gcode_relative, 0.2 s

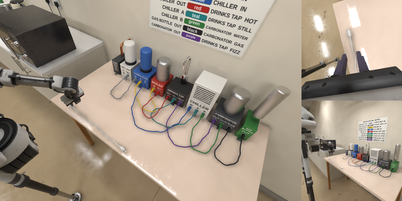R 551 219 130, 3 42 -91, 100 -5 1, 28. Base. Camera 336 -462 829, 55 35 -76, 57 -82 3

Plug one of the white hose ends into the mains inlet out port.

M100 (base) 0.0 25.3 0.0
